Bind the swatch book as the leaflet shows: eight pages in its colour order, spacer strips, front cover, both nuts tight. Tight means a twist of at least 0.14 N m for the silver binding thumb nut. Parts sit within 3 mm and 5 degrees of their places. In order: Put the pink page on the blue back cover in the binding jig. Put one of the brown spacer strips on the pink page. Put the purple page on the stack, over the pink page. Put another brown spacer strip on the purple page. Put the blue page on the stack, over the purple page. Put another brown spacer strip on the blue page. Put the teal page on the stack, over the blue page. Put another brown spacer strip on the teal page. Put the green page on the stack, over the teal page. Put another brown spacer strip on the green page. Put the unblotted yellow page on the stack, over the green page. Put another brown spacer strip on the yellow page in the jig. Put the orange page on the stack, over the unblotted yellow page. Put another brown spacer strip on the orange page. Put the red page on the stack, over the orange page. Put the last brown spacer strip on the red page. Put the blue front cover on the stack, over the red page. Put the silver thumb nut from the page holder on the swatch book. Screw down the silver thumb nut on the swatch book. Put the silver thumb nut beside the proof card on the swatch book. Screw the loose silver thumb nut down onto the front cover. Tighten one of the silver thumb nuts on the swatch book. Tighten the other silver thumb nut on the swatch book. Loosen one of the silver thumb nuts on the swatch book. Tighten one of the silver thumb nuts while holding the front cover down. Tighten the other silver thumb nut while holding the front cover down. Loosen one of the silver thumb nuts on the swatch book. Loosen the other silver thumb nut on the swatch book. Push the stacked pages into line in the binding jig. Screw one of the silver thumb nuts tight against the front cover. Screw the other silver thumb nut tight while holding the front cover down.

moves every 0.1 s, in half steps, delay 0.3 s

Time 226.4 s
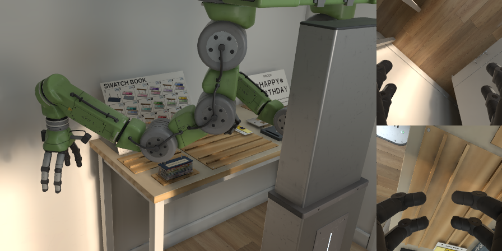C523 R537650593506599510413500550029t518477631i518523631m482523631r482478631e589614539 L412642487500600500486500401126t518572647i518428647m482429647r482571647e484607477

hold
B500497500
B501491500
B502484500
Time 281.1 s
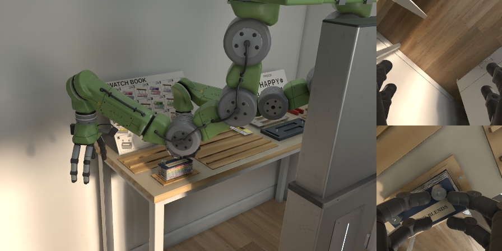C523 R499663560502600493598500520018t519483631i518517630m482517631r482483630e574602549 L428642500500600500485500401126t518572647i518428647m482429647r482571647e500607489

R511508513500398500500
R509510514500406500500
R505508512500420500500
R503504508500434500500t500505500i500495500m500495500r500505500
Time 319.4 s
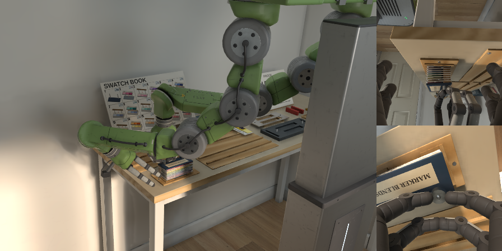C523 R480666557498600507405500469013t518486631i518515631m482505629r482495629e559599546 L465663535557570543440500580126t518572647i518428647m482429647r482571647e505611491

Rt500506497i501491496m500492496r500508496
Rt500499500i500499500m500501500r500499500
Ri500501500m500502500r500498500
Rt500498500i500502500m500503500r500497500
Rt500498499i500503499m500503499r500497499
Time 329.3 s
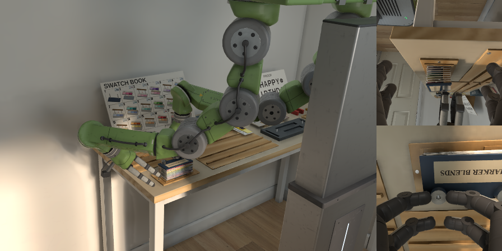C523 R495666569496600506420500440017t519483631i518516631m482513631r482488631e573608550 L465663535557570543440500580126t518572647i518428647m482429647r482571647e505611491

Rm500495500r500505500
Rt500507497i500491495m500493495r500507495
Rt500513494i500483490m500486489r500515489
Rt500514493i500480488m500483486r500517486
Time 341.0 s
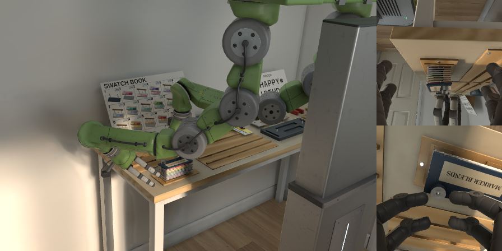C523 R494664567494600503450500414024t518480630i518520631m482519630r482481631e573607550 L465663535557570543440500580126t518572647i518428647m482429647r482571647e505611491

R504510488500418500500
R504506488499432502500
R506502492499448502500
R507500495500464500500
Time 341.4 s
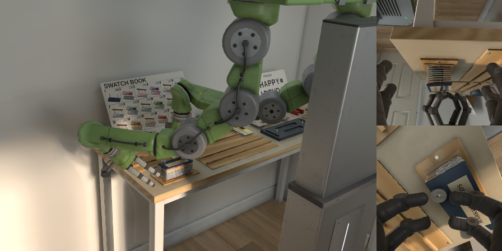C523 R493665564494600499518500402024t518480630i518520631m482519630r482481631e573606550 L465663535557570543440500580126t518572647i518428647m482429647r482571647e505611491

R504498497500482500500
hold
hold
hold
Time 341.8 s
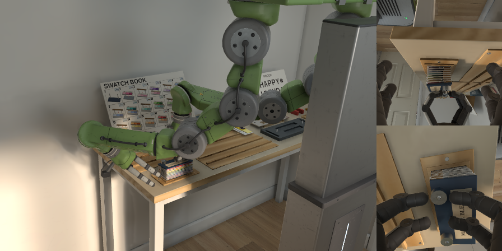C523 R494666563494600496551500414024t518480630i518520631m482519630r482481631e573606550 L465663535557570543440500580126t518572647i518428647m482429647r482571647e505611491

hold
Rt500504500i500497500m500497500r500503500
Rt500506500i500495500m500495500r500505500
Ri500495500
R501498498t500504500i500495500m500495500r500505500
Rt501498500i500500499m500495500r500505500
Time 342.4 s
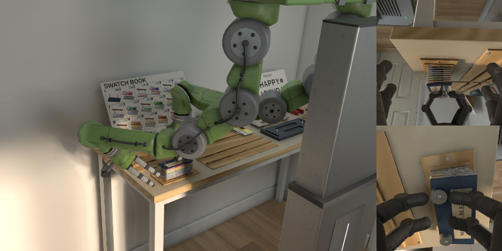C523 R494666563494600496551500414021t518482631i518519631m482518630r482482631e573606550 L465663535557570543440500580126t518572647i518428647m482429647r482571647e505611491

Ri500500499m500495500r500505500
Rm500495500r500505500
Rm500495500r500505500
Rm500495500r500505500
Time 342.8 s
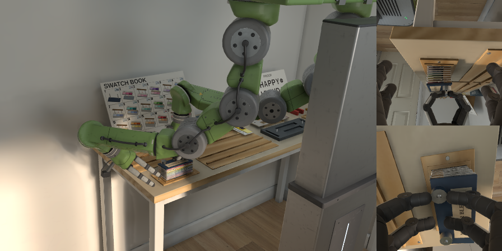C523 R493666563494600496551500414017t518483631i518516631m482512630r482488631e573606550 L465663535557570543440500580126t518572647i518428647m482429647r482571647e505611491

Rt500502500m500498500r500503500
Rt500508497i500491496m500492495r500508495
Rt500514493i500482491m500484489r500516489
Rt499517490i500477486m500479484r500521484
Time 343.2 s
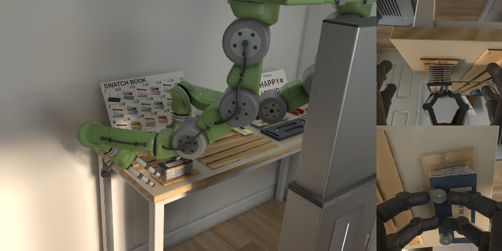C523 R493666562494600496551500414018t519482631i518517630m482507631r482493631e573606550 L465663535557570543440500580126t518572647i518428647m482429647r482571647e505611491

Rt499515491
Rt500516490i500476485
hold
hold
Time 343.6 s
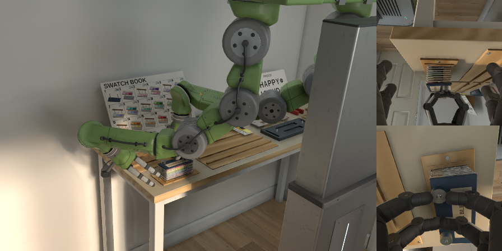C523 R493666563494600496551500414014t518486630i518515630m482505629r482495629e573606550 L465663535557570543440500580126t518572647i518428647m482429647r482571647e505611491

R502500501502514501500
R503500504502528501500
R503500504500534500500
R500500504500536500500
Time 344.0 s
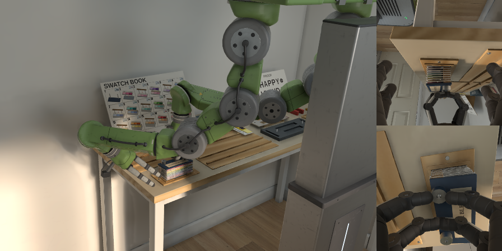C523 R493666563494600496550500413013t519486631i518515630m482505629r482495629e573606550 L465663535557570543440500580126t518572647i518428647m482429647r482571647e505611491

R500500504500536500500
R503500504499536502500
R503500504499536502500
R503500504500536500500
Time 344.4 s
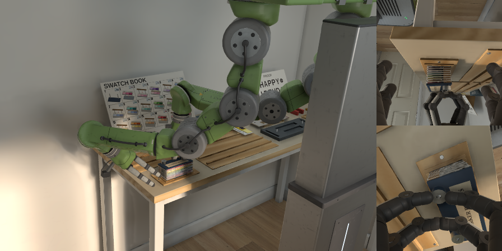C523 R493666564494600498527500404013t519486630i518515630m482505629r482495629e573606549 L465663535557570543440500580126t518572647i518428647m482429647r482571647e505611491

R503500504500536500500
R503500504500532500500
R504500502500520500500
hold
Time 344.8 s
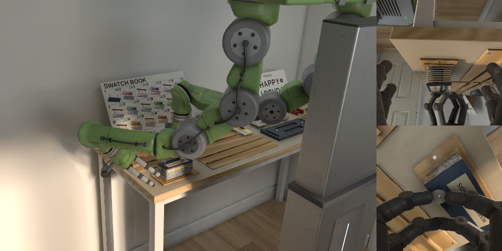C523 R493666565493600500500500400013t519486630i518514630m482505629r482495629e573607550 L465663535557570543440500580126t518572647i518428647m482429647r482571647e505611491

hold
Rt499512493i500482489m500484489r500516489
Rt500504498i500493497m500494497r500506497
Rt500499500i500500501m500500501r500500501
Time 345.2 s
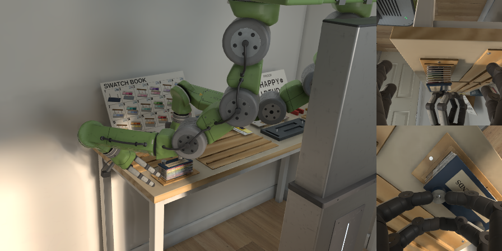C523 R493666566494600501488500401013t519486630i518514630m482505629r482495629e573607550 L465663535557570543440500580126t518572647i518428647m482429647r482571647e505611491

Rt500498500i500501500m500501500r500499500
Rt500498500i500502500m500502499r500499499
Rt500498500i500503500m500502499r500498499
Rt500495501i500506500m500507500r500493500
Rt500493502i500507500m500511501r500488501
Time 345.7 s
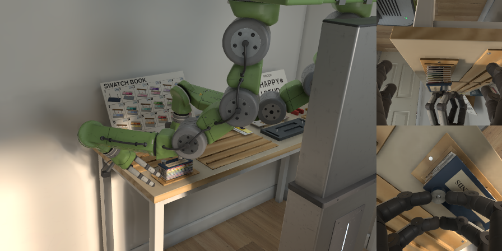C523 R493666565494600501488500401015t519484631i518515631m482507630r482493631e573607550 L465663535557570543440500580126t518572647i518428647m482429647r482571647e505611491

Rt500496500i500504500m500510501
Rt500501499i500499500
Ri500498500m500503500r500497500
hold
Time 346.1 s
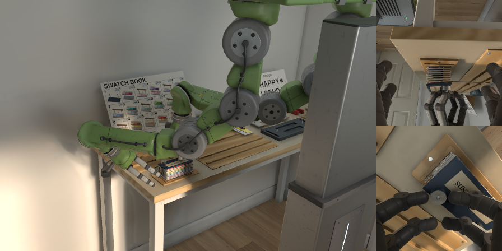C523 R493666565494600501488500401025t519479632i518520631m482513630r482488630e573607550 L465663535557570543440500580126t518572647i518428647m482429647r482571647e505611491

Rm500501500
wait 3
Rt499503500i500497500m500497500r500503500
Rt499505500i500495500m500495500r500505500
Ri500495500r500505500
Rt500504500i500495500m500495500r500505500
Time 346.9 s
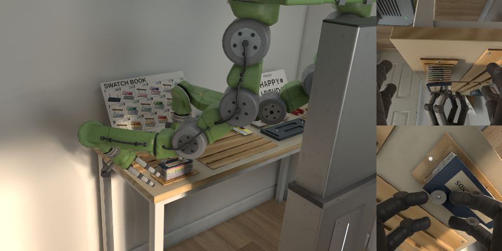C523 R493666565493600501488500401024t519480631i518520631m482519630r482481631e573607550 L465663535557570543440500580126t518572647i518428647m482429647r482571647e505611491

Rt500498500i500495500m500495500r500505500
R501498498i500500499m500495500r500505500
Ri500500499m500495500r500505500
Rm500495500r500505500
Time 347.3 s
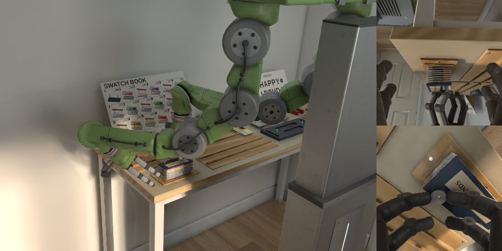C523 R493666566493600501488500401016t518484631i518516631m482515630r482486631e573607550 L465663535557570543440500580126t518572647i518428647m482429647r482571647e505611491

Rm500495500r500505500
Rm500495500r500505500
Rt500508497i500491496m500493495r500508495
Rt500515493i500482490m500485489r500516488
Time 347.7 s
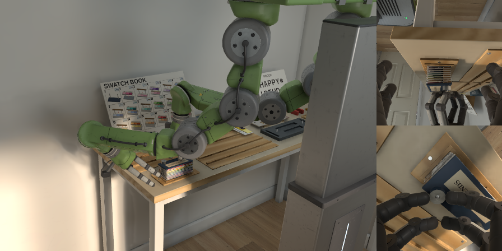C523 R493666565493600501488500401018t518481631i518515631m482509631r482491631e573607550 L465663535557570543440500580126t518572647i518428647m482429647r482571647e505611491

Rt500518490i500477485m500479483r500521483
Rm500480485
Ri500476485
hold
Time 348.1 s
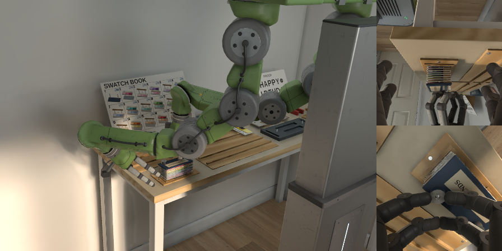C523 R493666565493600501488500401013t518484630i518514630m482506629r482495630e573607550 L465663535557570543440500580126t518572647i518428647m482429647r482571647e505611491

Rt501516490
R502500501500504500500
R504500502500516500500
R504500505502528501500
R504500505502534501500
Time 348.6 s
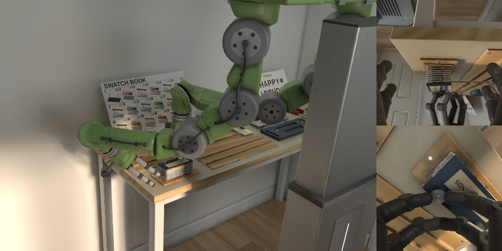C523 R493666565493600501488500401013t518485631i518514631m482505629r482495629e573607550 L465663535557570543440500580126t518572647i518428647m482429647r482571647e505611491

R506500505500536500500
R506500505500536500500
R507500504500536500500
R507500504500536500500
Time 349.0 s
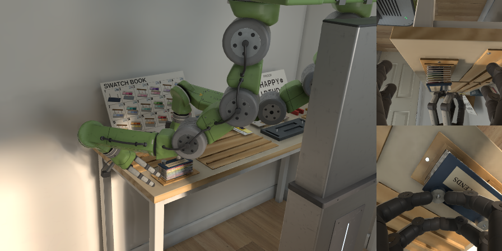C523 R493666566493600502471500404013t519485631i518514631m482505629r482495629e573607550 L465663535557570543440500580126t518572647i518428647m482429647r482571647e505611491

R507500504500536500500
R507500504500536500500
R505500503500532500500
R506500501502520501500
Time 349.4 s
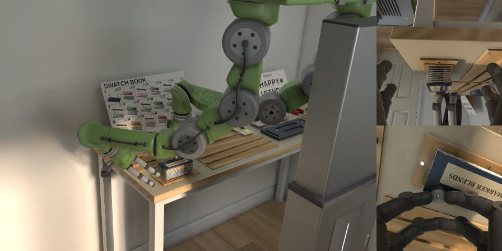C523 R494666568495600504447500415013t519485631i518514631m482505629r482495629e573607550 L465663535557570543440500580126t518572647i518428647m482429647r482571647e505611491

hold
R503500499500502500500
hold
hold
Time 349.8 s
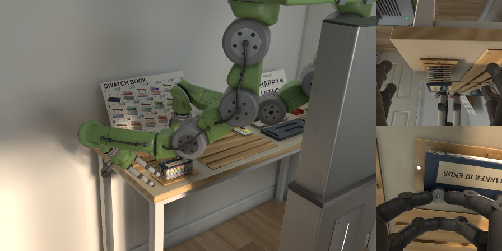C523 R494666568495600505430500429013t519485631i518514631m482505629r482495629e573608550 L465663535557570543440500580126t518572647i518428647m482429647r482571647e505611491

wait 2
Rt499514491i501479486m500482488r500518487
Rt500506497i500490496m500492496r500508496
Rt500499500i500500501m500499500r500501500
Ri500501500m500501500r500499500
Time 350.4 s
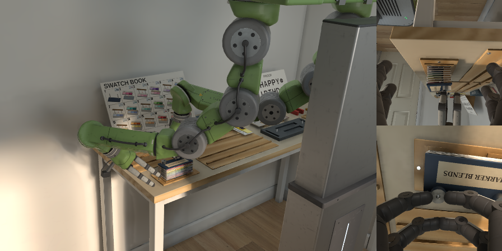C523 R494666568496600505429500429013t519485631i518514631m482505629r482495629e573608550 L465663535557570543440500580126t518572647i518428647m482429647r482571647e505611491

Rt500498500i500502500m500502500r500499500
Rt500498499i500502499m500502499r500498499
Rt500496500i500504500m500504500r500496500
R503498499t500493500i500508499m500511500r500488500
Rt500497500i500505500
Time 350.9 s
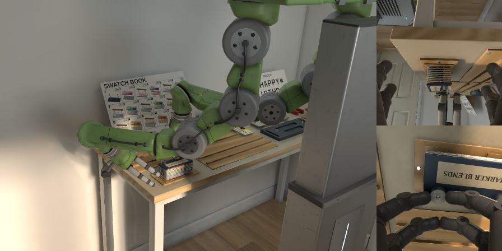C523 R494666568496600505429500429017t519483631i518515631m482508630r482493630e573608550 L465663535557570543440500580126t518572647i518428647m482429647r482571647e505611491

Rt500501500i500501500m500508501
Rm500504501r500496500
hold
hold
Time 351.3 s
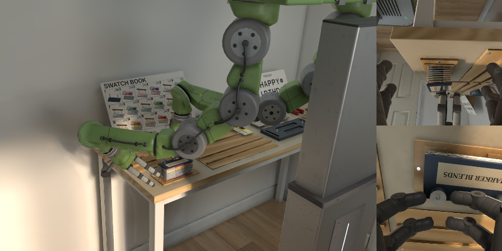C523 R494666568496600505429500429028t519478631i518521631m482517630r482483630e573608550 L465663535557570543440500580126t518572647i518428647m482429647r482571647e505611491

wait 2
Rt500504500i500497500m500497500r500502500
Rt500506500i500495500m500495500r500505500
Ri500495500m500495500
Rt500499500i500495500m500495500r500505501
Ri500499500m500495500r500505500
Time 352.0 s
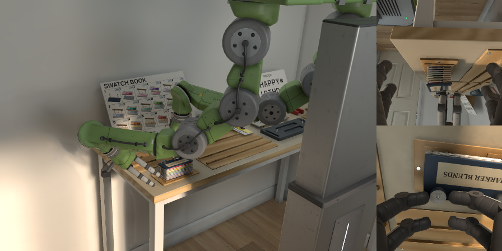C523 R494666568496600505429500429020t519482631i518519631m482518631r482481630e573608550 L465663535557570543440500580126t518572647i518428647m482429647r482571647e505611491

Rt500498499m500495500r500505500
Rm500495500r500505500
Rm500495500r500505500
Rm500495500r500505500
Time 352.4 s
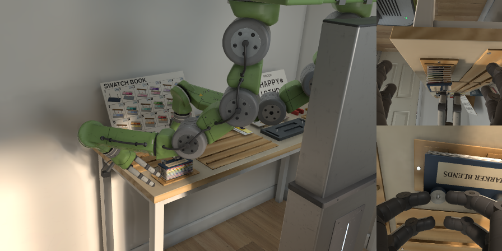C523 R494666568496600505429500429017t519482631i518515631m482512631r482487631e573608550 L465663535557570543440500580126t518572647i518428647m482429647r482571647e505611491

Rm500495500r500505500
Rt500507497i500491495m500493495r500507495
Rt500513494i500482490m500485489r500515489
Rt500516491i500477485m500480483r500520483
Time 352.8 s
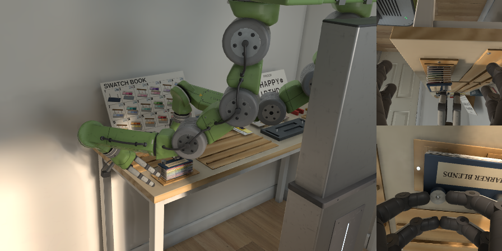C523 R494666568496600505429500429018t519482630i518515631m482507631r482493631e573608550 L465663535557570543440500580126t518572647i518428647m482429647r482571647e505611491

Rr500519485
Rt500516491i500476485m500479484r500521484
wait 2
R503500499500492500500i500476484m500480485r500520485
R501500498500484500500
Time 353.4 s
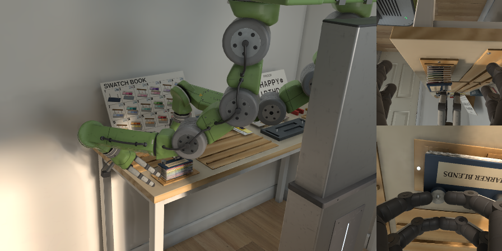C523 R494666568496600505429500429013t519485630i518514631m482505629r482495629e573608550 L465663535557570543440500580126t518572647i518428647m482429647r482571647e505611491

R501500498499482502500
R501500498499482502500
R502500496500482500500
R502500496500482500500
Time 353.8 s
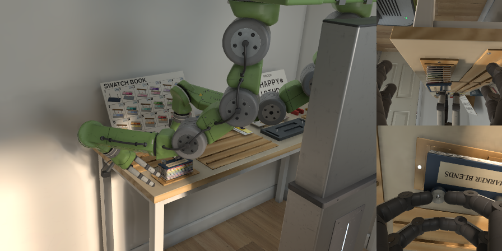C523 R494666568495600505435500424013t519485630i518514631m482505629r482495629e573608550 L465663535557570543440500580126t518572647i518428647m482429647r482571647e505611491

hold
R503500499502496501500
hold
hold
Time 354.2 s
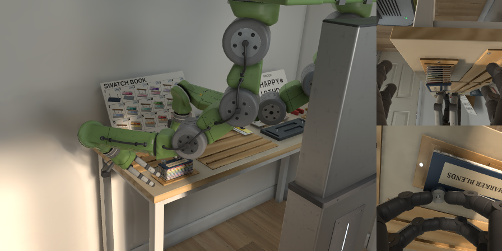C523 R494666568494600503445500417013t519485630i518514631m482505629r482495629e573608550 L465663535557570543440500580126t518572647i518428647m482429647r482571647e505611491

hold
hold
R504500502500508500500
R504500502500516500500
R505500503500520500500
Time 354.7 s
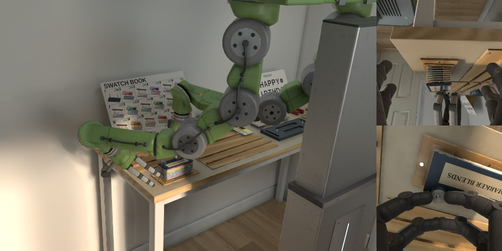C523 R494666568494600504445500416013t519485630i518514631m482505629r482495629e573608550 L465663535557570543440500580126t518572647i518428647m482429647r482571647e505611491

R505500503500520500500
R505500503500520500500
R504500502500518500500
hold
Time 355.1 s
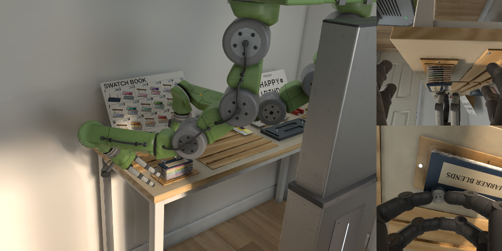C523 R494666568495600504438500422013t519485630i518514631m482505629r482495629e573608550 L465663535557570543440500580126t518572647i518428647m482429647r482571647e505611491

hold
hold
hold
hold
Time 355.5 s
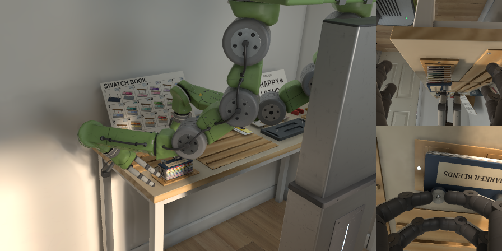C523 R494666568496600505430500429013t519485630i518514631m482505629r482495629e573608550 L465663535557570543440500580126t518572647i518428647m482429647r482571647e505611491

hold
hold
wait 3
R503500499501494503500
R501500498501486503500
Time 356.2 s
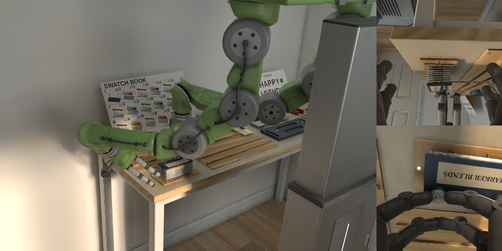C523 R494666568496600505430500429013t519485630i518514631m482505629r482495629e573608550 L465663535557570543440500580126t518572647i518428647m482429647r482571647e505611491

R501500498500480500500
R501502498500480500500
R501502498500482500500
R502500496500482500500
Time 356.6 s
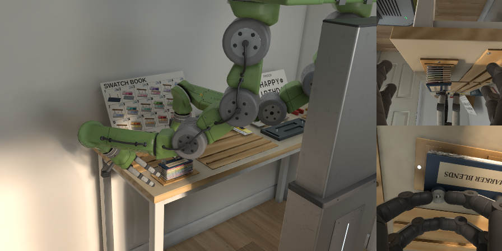C523 R494666568495600505435500424012t519485630i518514631m482505629r482495629e573608550 L465663535557570543440500580126t518572647i518428647m482429647r482571647e505611491

hold
hold
hold
hold
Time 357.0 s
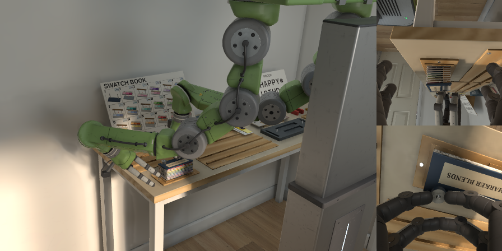C523 R494666568494600504445500417013t519485630i518514631m482505629r482495629e573608550 L465663535557570543440500580126t518572647i518428647m482429647r482571647e505611491

Rt499516490i501476483
Ri501476483
Ri501476483
R504500502502508501500i501476483
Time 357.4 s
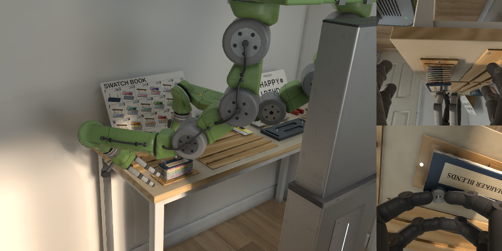C523 R494666568494600504445500417012t519485630i518514631m482505629r482495629e573608550 L465663535557570543440500580126t518572647i518428647m482429647r482571647e505611491

R504500502502516501500i501476484
R504500502500518500500i501476484
R504502502500520500500i501476484
R505502503500520500500i501476484
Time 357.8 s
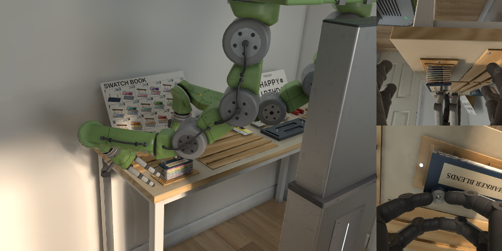C523 R494666568495600504441500419012t518485630i518514631m482505629r482495629e573608550 L465663535557570543440500580126t518572647i518428647m482429647r482571647e505611491

R504502502500516500500
hold
hold
R502500501501494503500
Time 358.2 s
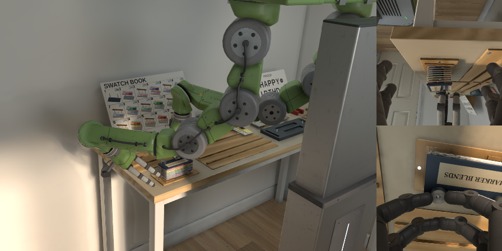C523 R494666568495600505431500428013t518485631i518514631m482505629r482495629e573608550 L465663535557570543440500580126t518572647i518428647m482429647r482571647e505611491

R501500498501486503500
R501502498500482500500
R501502498500480500500
R501502498500482500500
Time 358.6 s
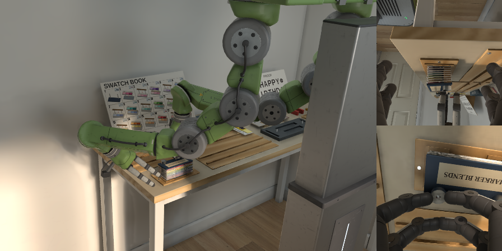C523 R494666568495600505432500426012t518485630i518514631m482505629r482495629e573608550 L465663535557570543440500580126t518572647i518428647m482429647r482571647e505611491

R501502498500484500500
R501502498500490500500
hold
R503500499502498501500
